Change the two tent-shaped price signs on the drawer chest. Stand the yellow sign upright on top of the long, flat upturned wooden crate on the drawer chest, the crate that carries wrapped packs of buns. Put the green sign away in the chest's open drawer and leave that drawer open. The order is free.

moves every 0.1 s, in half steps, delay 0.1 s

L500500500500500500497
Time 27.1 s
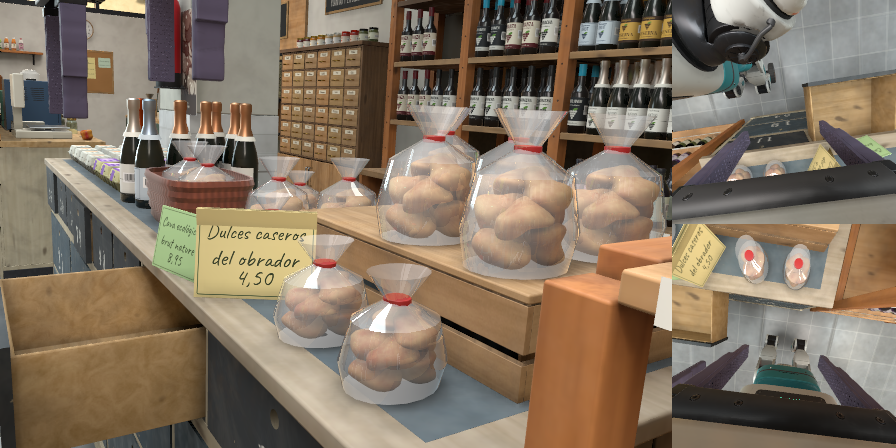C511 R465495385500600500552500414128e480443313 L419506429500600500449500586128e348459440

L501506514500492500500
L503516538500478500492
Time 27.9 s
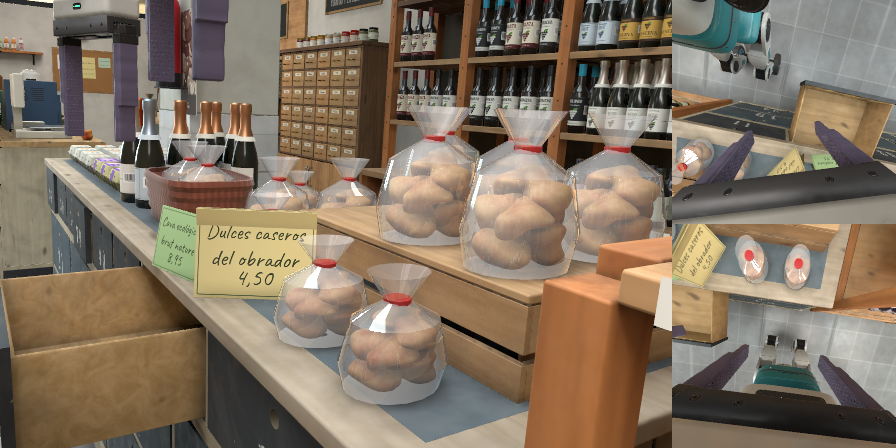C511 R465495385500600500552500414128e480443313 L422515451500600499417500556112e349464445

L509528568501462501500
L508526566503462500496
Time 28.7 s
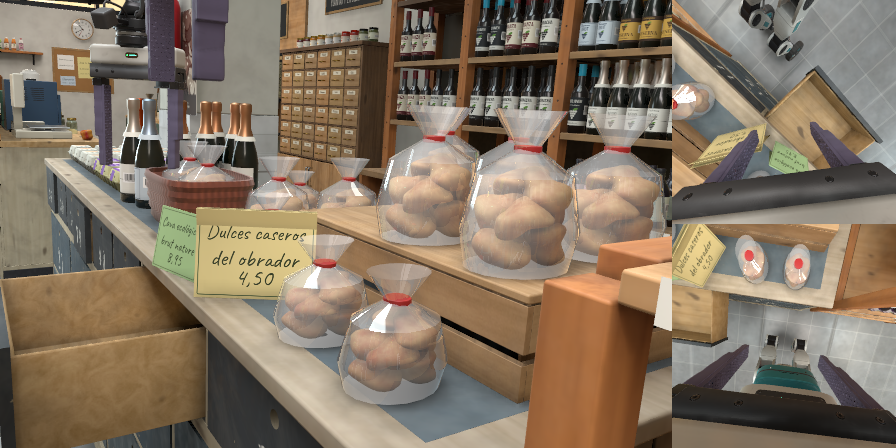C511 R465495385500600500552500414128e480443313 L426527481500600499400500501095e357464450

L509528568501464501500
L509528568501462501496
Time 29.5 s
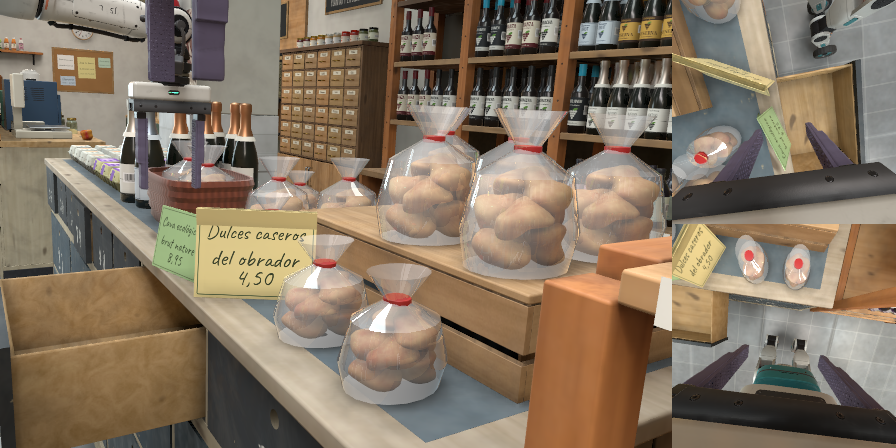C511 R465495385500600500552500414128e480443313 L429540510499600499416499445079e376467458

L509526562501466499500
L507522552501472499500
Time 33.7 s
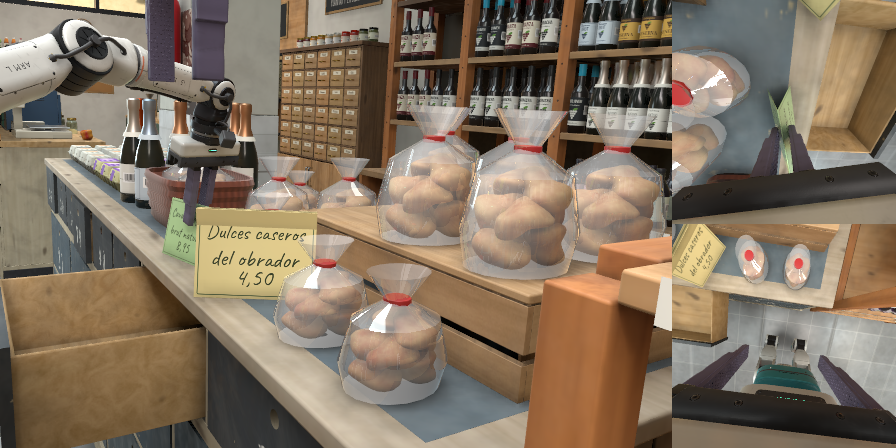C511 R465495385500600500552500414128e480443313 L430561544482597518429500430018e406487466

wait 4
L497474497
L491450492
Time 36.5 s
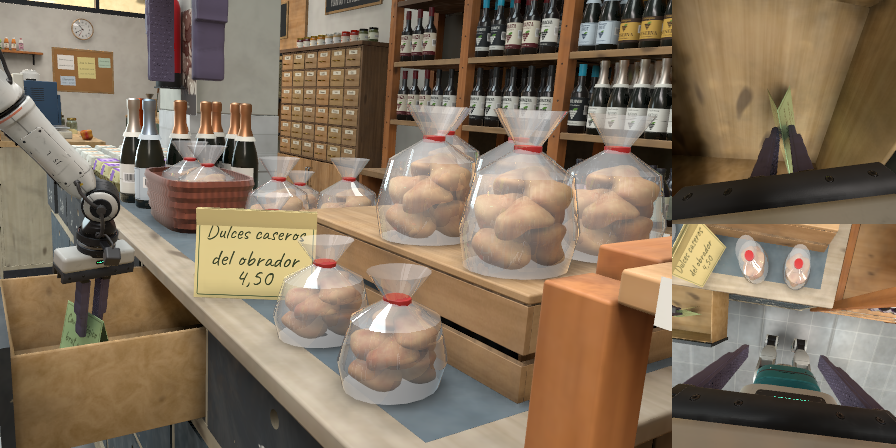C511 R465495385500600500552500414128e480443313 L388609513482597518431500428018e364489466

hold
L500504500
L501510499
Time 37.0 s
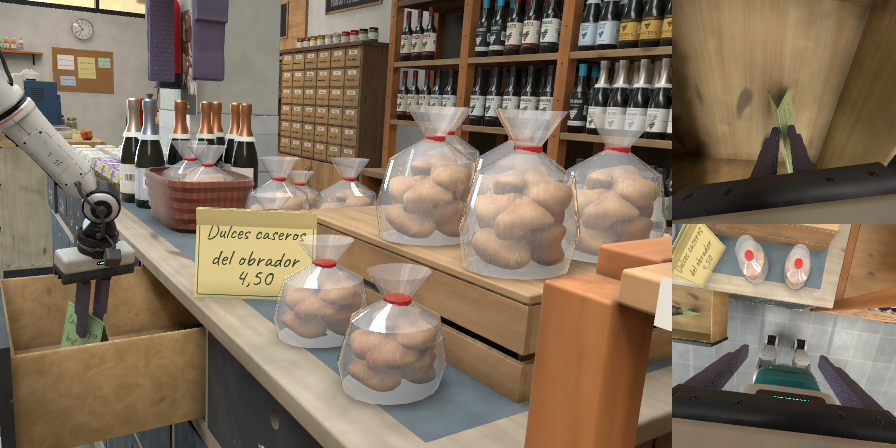C511 R465495385500600500552500414128e480443313 L388611513481597518431500428018e364490466

L500512500
hold
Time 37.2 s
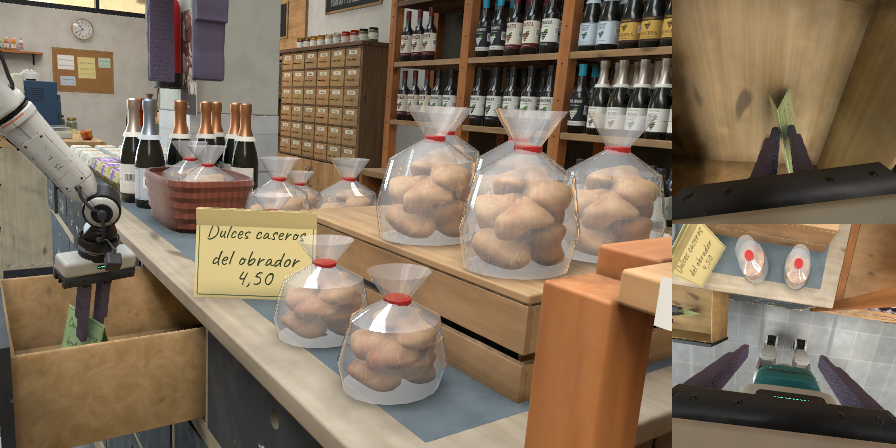C511 R465495385500600500552500414128e480443313 L388613513481597518431500428019e364492467

hold
hold
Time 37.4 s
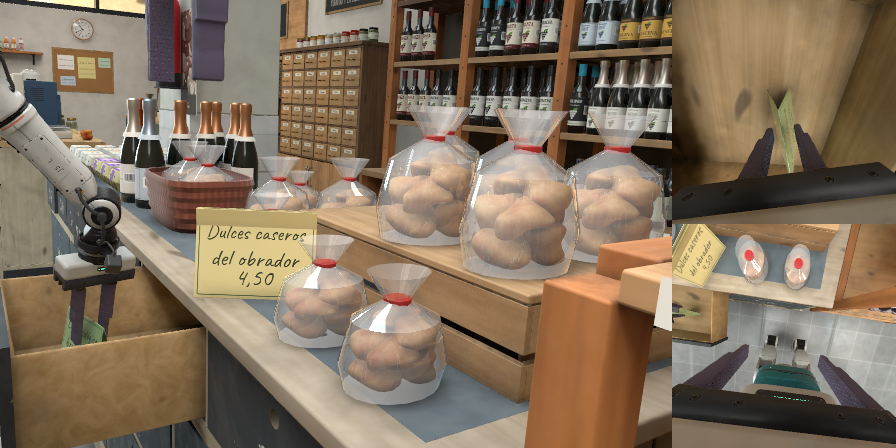C511 R465496385500600500552500414128e480443313 L388613513481597518431500428040e364492467

hold
L506474497
L511448491
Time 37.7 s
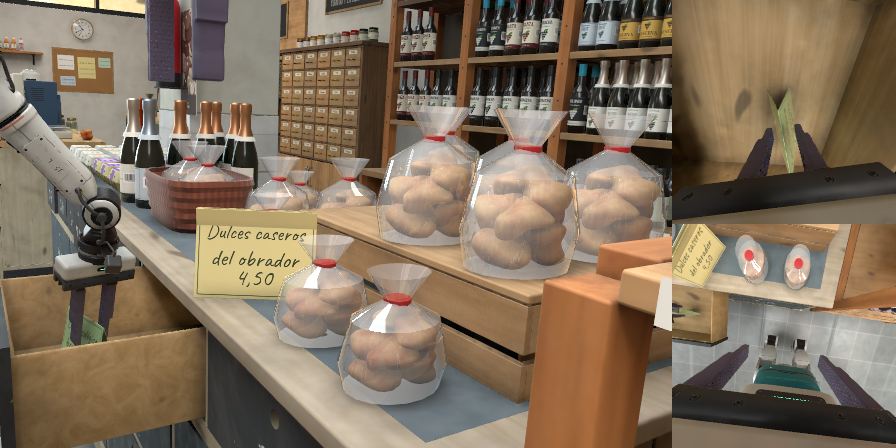C511 R465496385500600500552500414128e480443313 L388612513481597518431500428040e364490466

L521426486500498497500
L525422482497494494505
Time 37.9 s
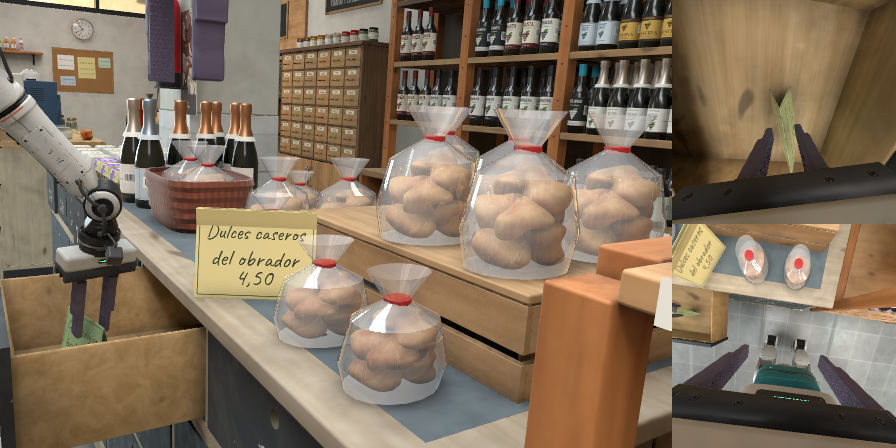C511 R465495385500600500552500414128e480443313 L390605512482597518431500428040e364484464

L536430481492490485500
L546440482489484476508
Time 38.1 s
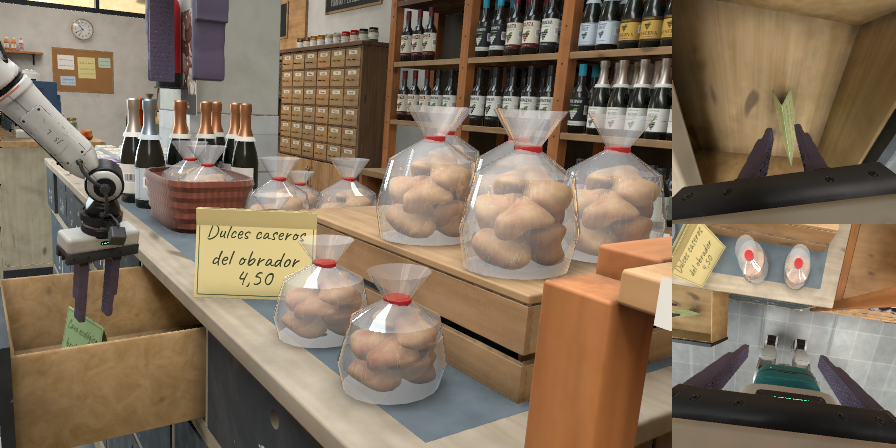C511 R465495385500600500552500414128e480443313 L393597510485597516433502426040e361479461

L551446482490482472500
L554446482489482471512
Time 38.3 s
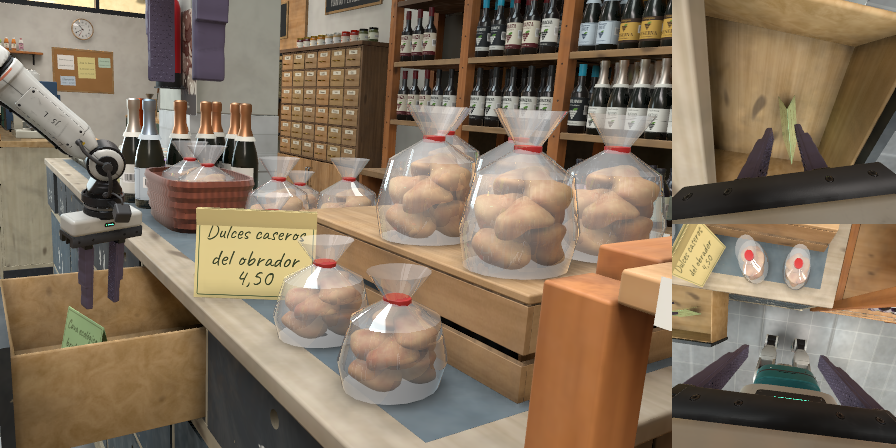C511 R465496385500600500552500414128e480443313 L399590508494599512438505422048e358477459

L553446480489480471500
L553446480489480471504
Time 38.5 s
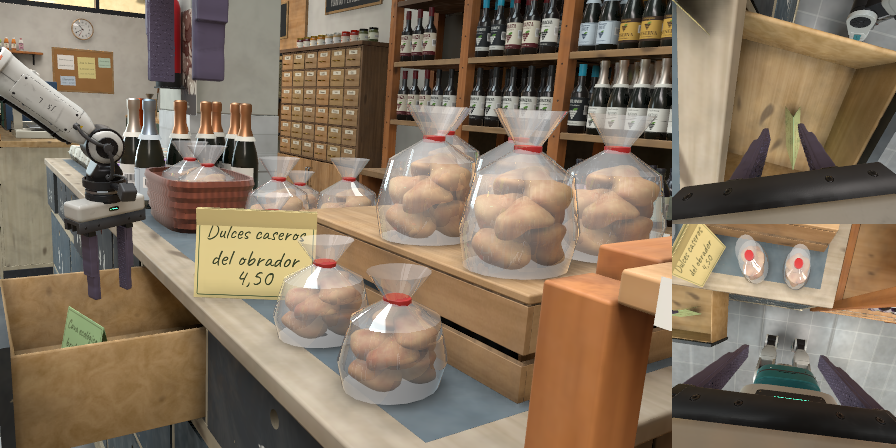C511 R465496385500600500552500414128e480443313 L405584506504600508445509417052e354476457

L554444482489482471500
L553444483489482471503
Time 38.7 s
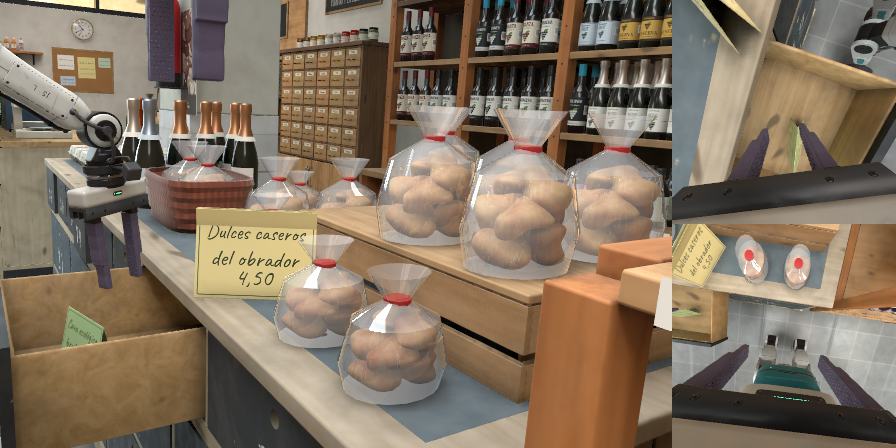C511 R465496385500600500552500414128e480443313 L410578503515599504452511413056e351476455

L553444483489482471500
L553444483489482471504
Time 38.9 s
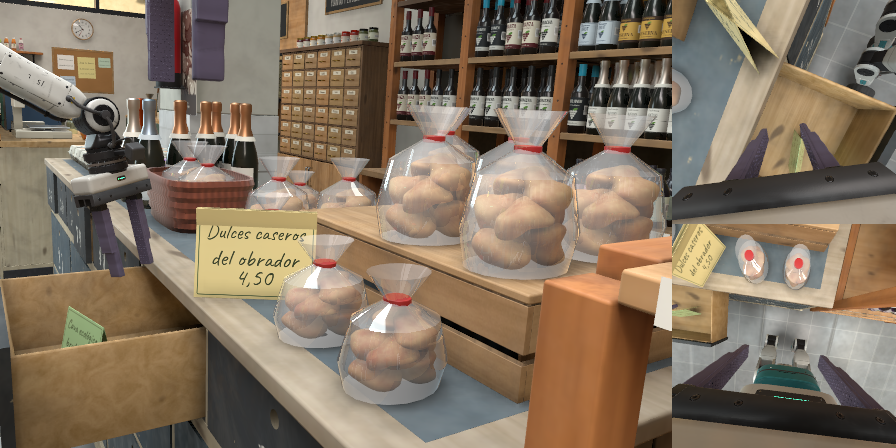C511 R465496385500600500552500414128e480443313 L416572501526597501460512409059e348476453

L553442483489482471500
L554442485489482471504
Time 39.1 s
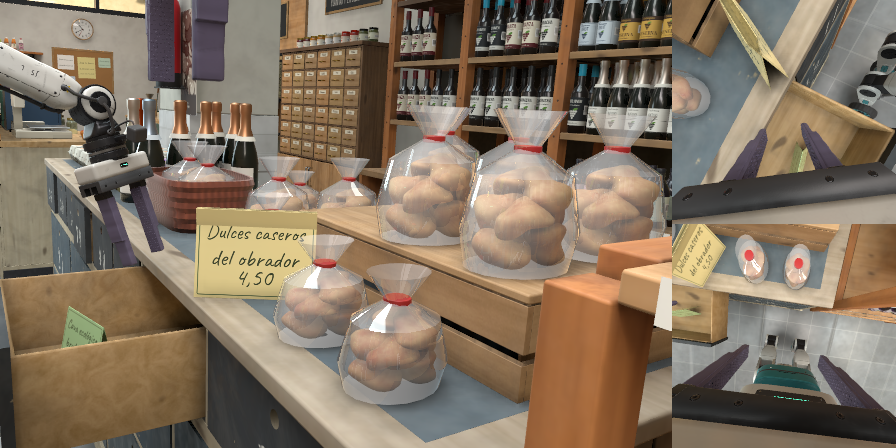C511 R465495385500600500552500414128e480443313 L422565500536593499468512406063e345476451

L554442485489480471500e485496487
L553442483489480471503
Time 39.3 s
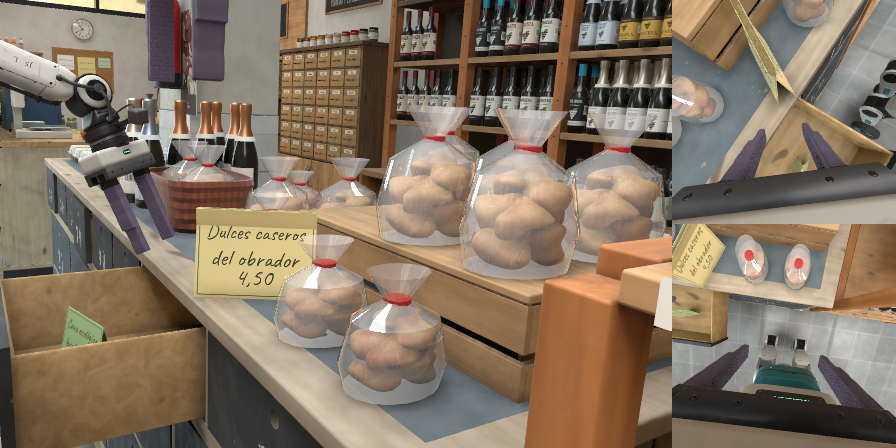C511 R465495385500600500552500414128e480443313 L428559498546589498476511404067e344476450

L553440483489482471500
L553440486489482471504
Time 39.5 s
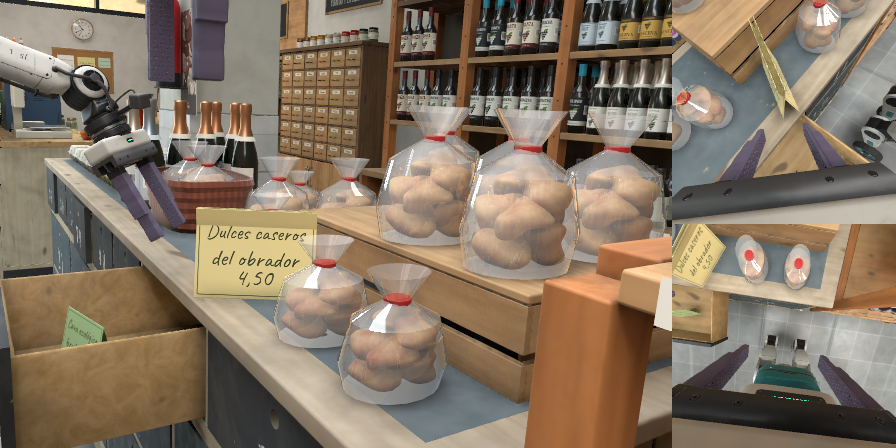C511 R465495385500600500552500414128e480443313 L434552496555583499484509402070e342476448

L552440488489482471500
L550440486490482472500
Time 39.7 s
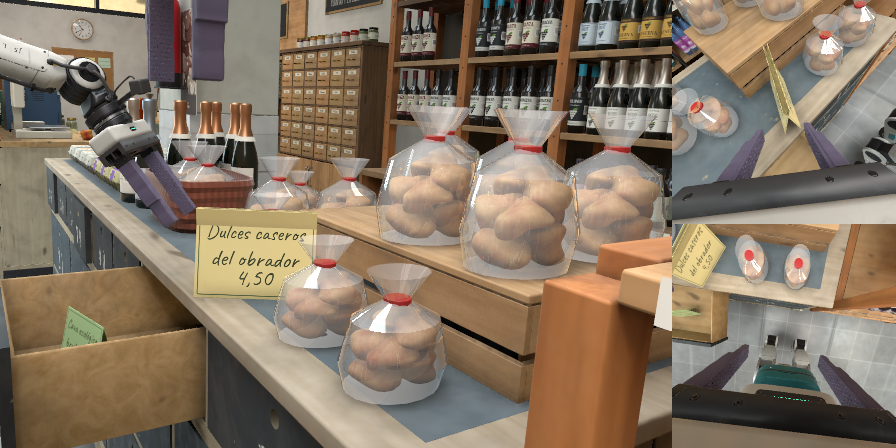C511 R465495385500600500552500414128e480443313 L440546494564577499492506400074e340476447

L543448488493484475500
L533460490495488479500
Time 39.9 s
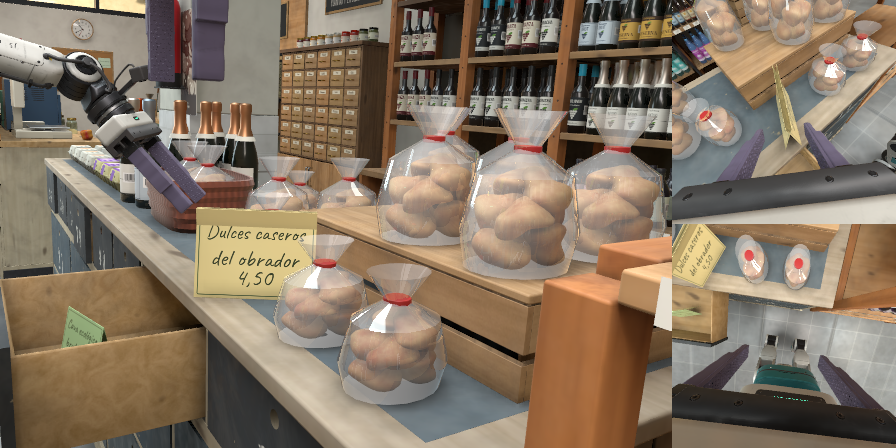C511 R465495385500600500552500414128e480443313 L445539493571570501499503400074e338476446

L519478493495494487500
L507492498498498496503
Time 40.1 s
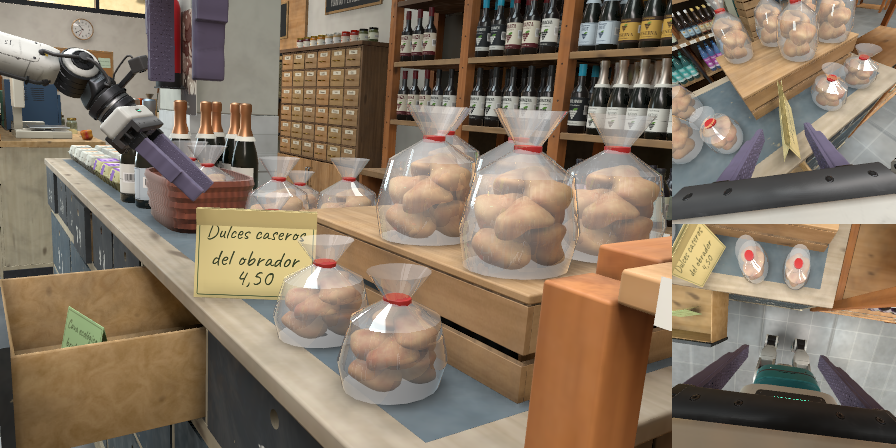C511 R465495385500600500552500414128e480443313 L448535492576565503503501400074e338477446

hold
hold
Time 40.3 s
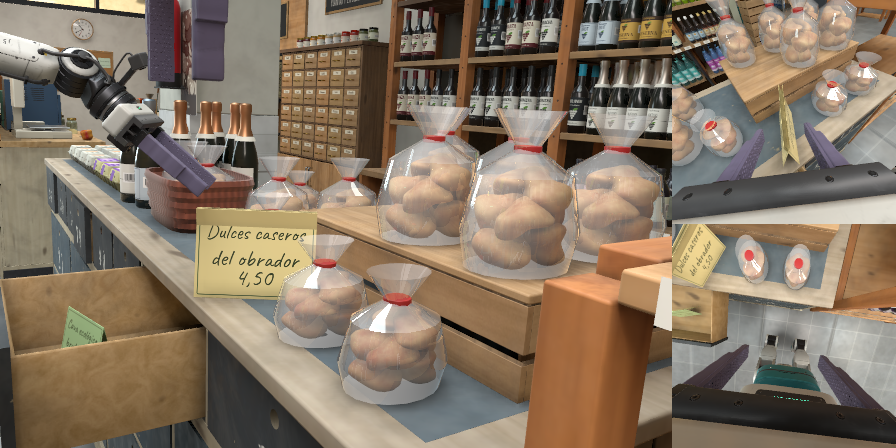C511 R465496385500600500552500414128e480443313 L449535492576564503504500400074e338477445

hold
hold
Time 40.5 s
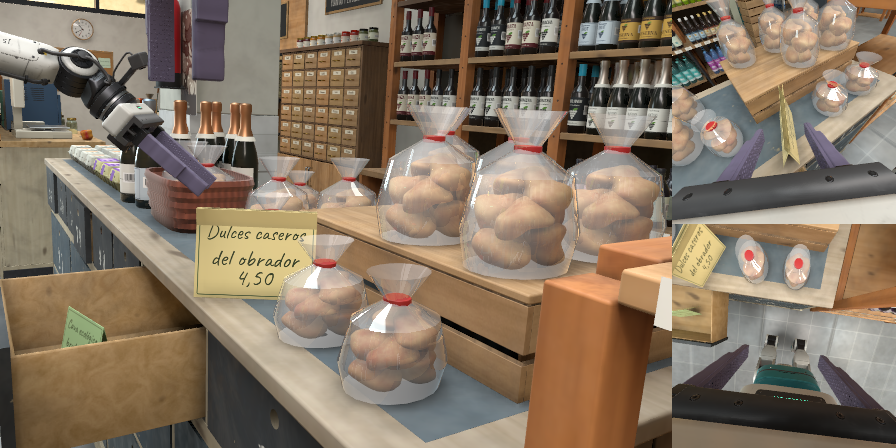C511 R465495385500600500552500414128e480443313 L449535492576564503504500400077e338477445

hold
hold
L510516501
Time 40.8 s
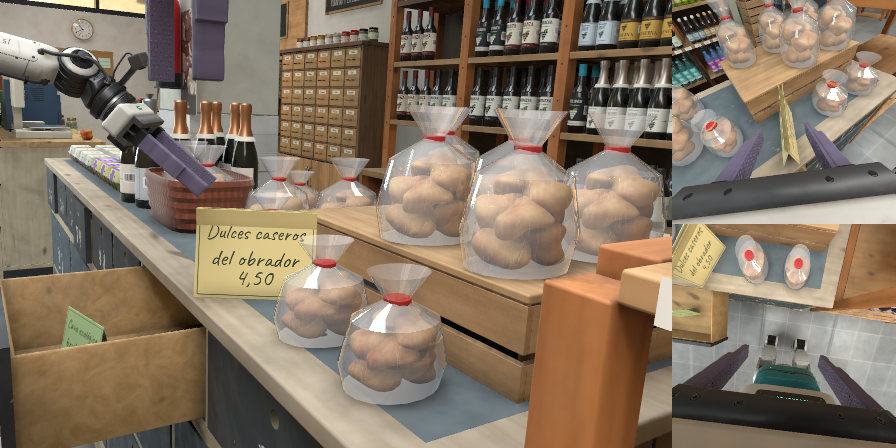C511 R465495385500600500552500414128e480443313 L449535492576564503504500400077e338477446

L523534502500500500490
L534552501
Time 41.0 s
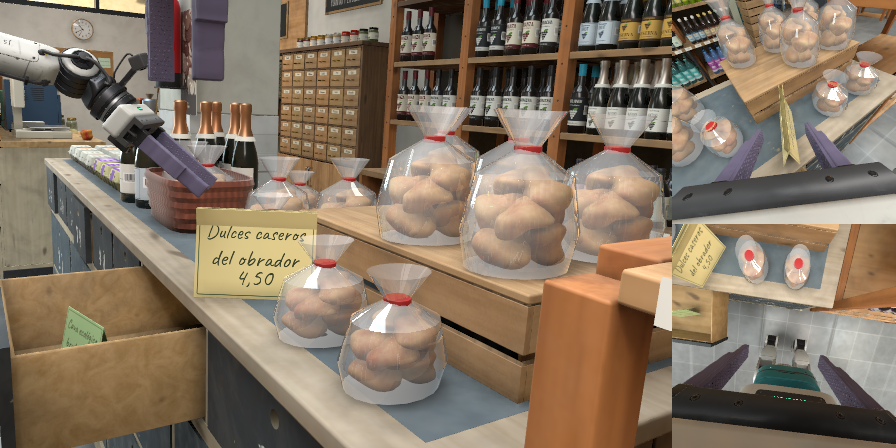C511 R465495385500600500552500414128e480443313 L450537492576564503504500400077e339478448

L541560502500500500477
L540556501
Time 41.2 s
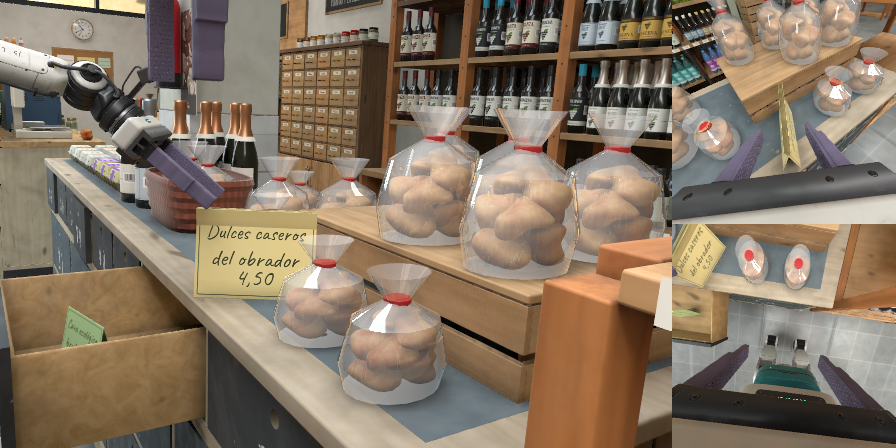C511 R465495385500600500552500414128e480443313 L454543492576565503504500400058e342481452

L531544501
L523534502
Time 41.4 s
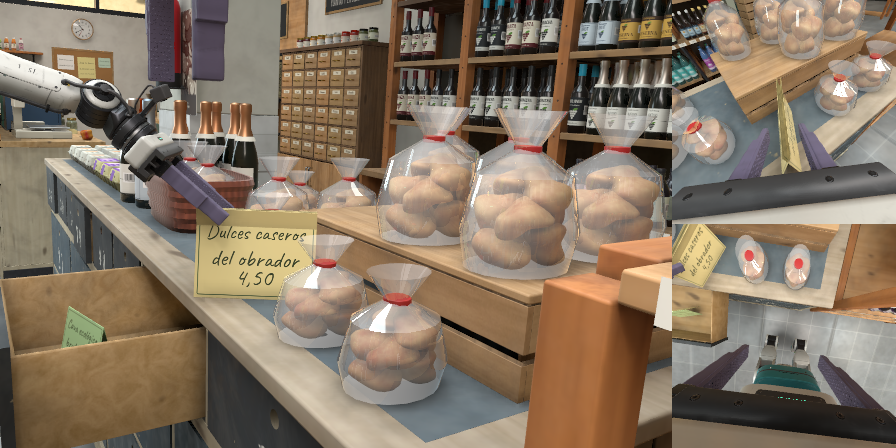C511 R465495385500600500552500414128e480443313 L458549492576565503503500400054e345484455

L517524502
L510512501
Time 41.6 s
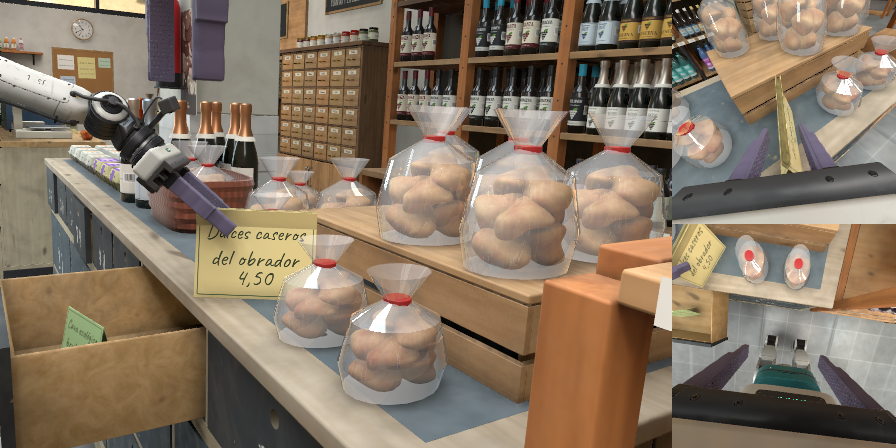C511 R465495385500600500552500414128e480443313 L461553492576564503503500400054e346486457

L503504500
hold
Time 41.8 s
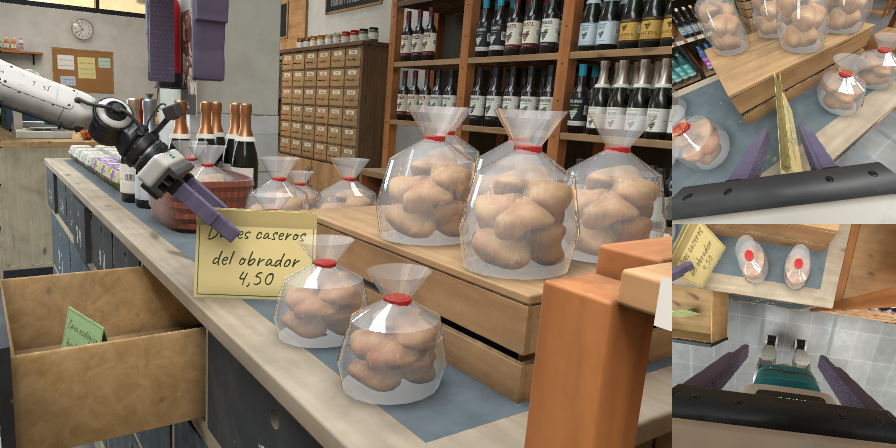C511 R465495385500600500552500414128e480443313 L462554492576564503504500400054e347486457

L499500499500500500460
L500500500500500500460
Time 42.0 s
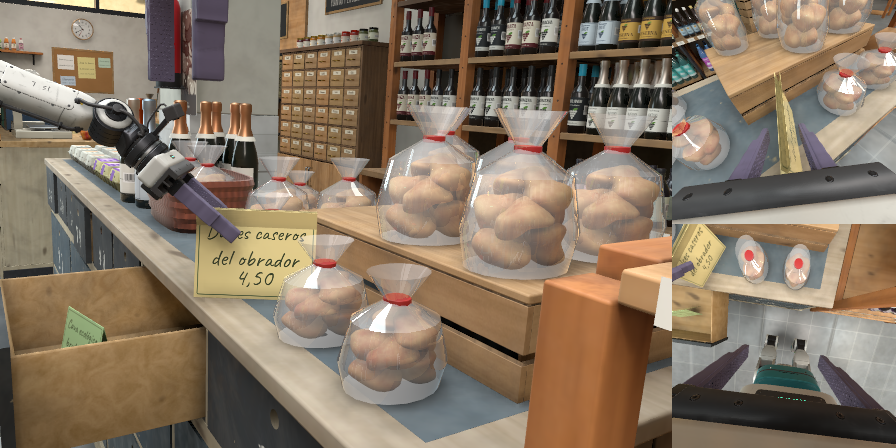C511 R465495385500600500552500414128e480443313 L461554492576564503504500400054e347486457

L500500500500500500460
hold
hold
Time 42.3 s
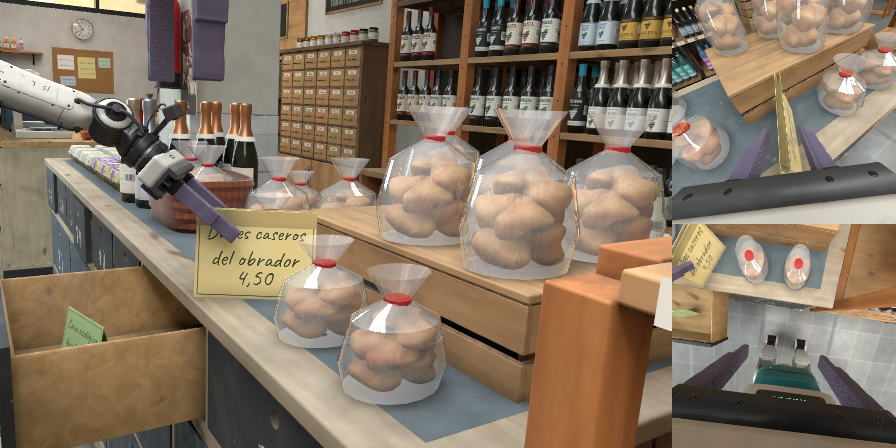C511 R465495385500600500552500414128e480443313 L461554492576564503504500400046e347486457

L500500500500500500466
hold
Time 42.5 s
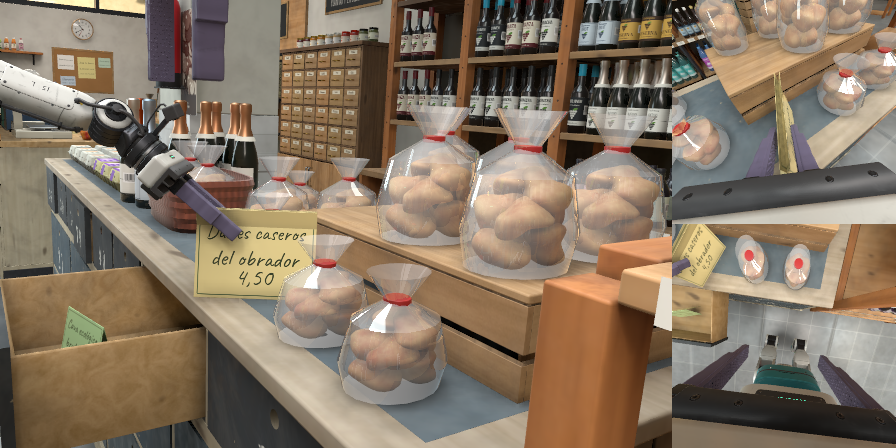C511 R465495385500600500552500414128e480443313 L461554492576564503504500400025e347486457

hold
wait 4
L500474500
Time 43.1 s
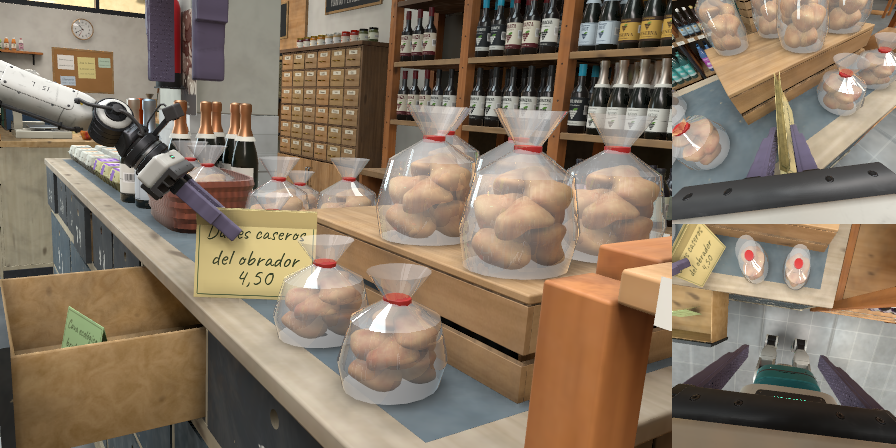C511 R465495385500600500552500414128e480443313 L461554492576564503504500400024e347486457

L500444500
L501418499500502500500
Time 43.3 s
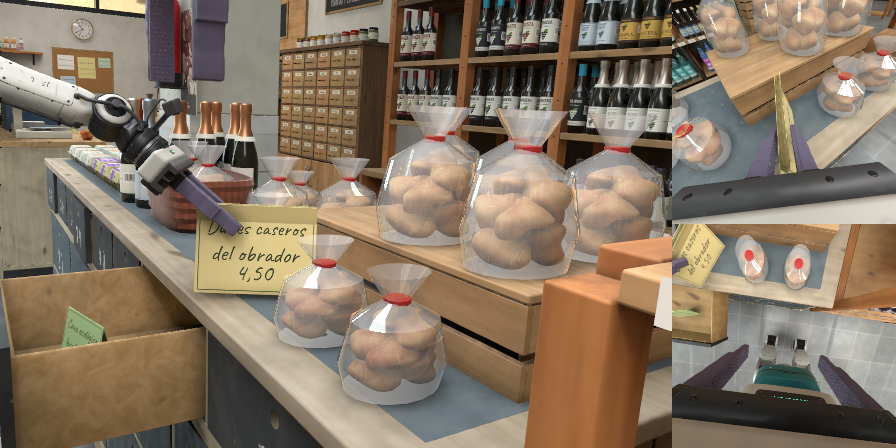C511 R465496385500600500552500414128e480443313 L461548492576564503504500400024e346483456

L503404497e500462482
L504398498500504500500e503460481
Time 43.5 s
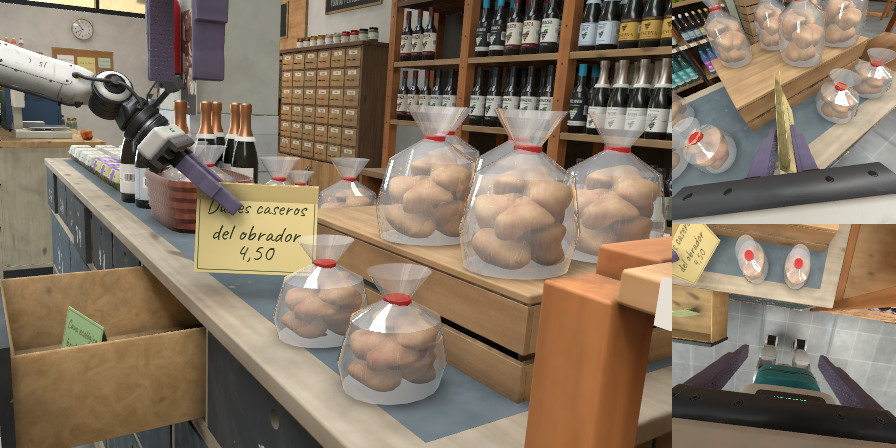C511 R465495385500600500552500414128e480443313 L462537492576564503503500400024e346479453

L506398497
L512402492499504499500
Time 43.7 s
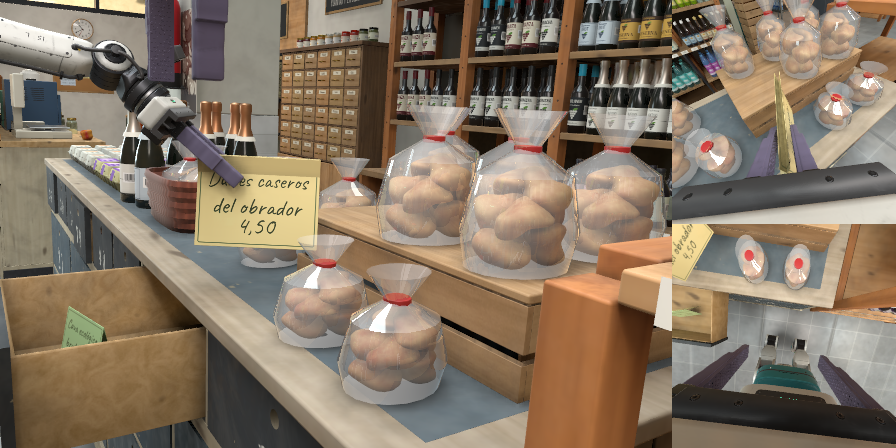C511 R465496385500600500552500414128e480443313 L462526491576565502502500400024e347475452

L525410490499506499500
L555444501500506500500
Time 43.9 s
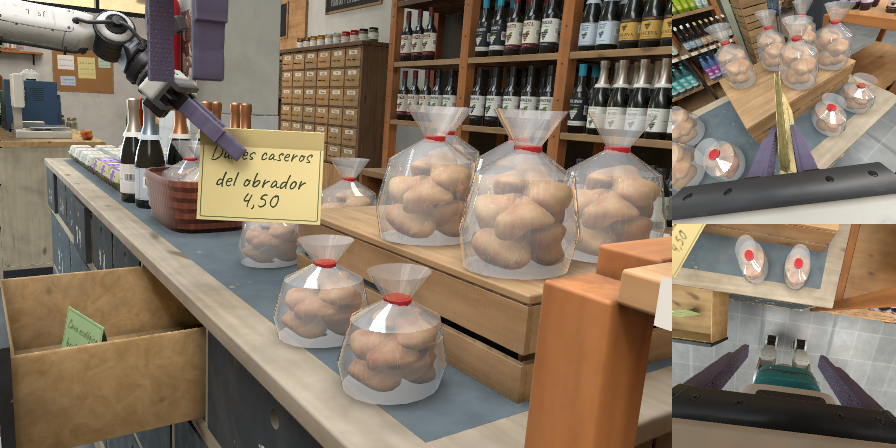C511 R465495385500600500552500414128e480443313 L464516490576565500500500400024e349472451

L584482517500506500500
L599502528
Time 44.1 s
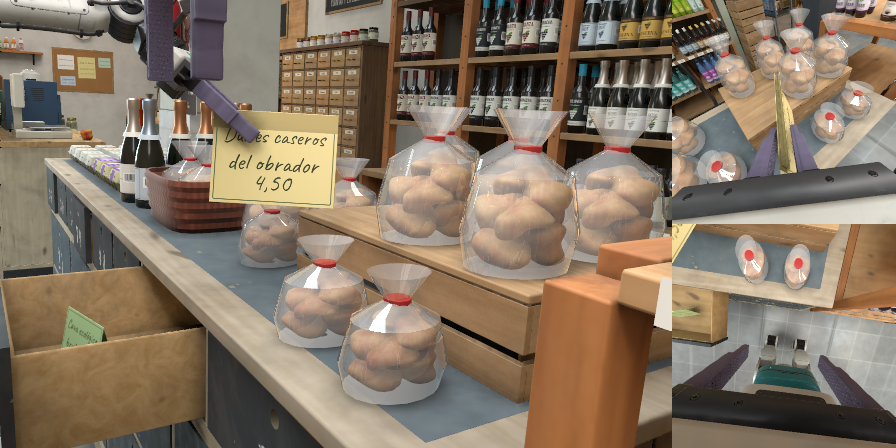C511 R465495385501600500552500414128e480443313 L473513492576565498497500400024e358469455

L600502536501502496500
L598500538
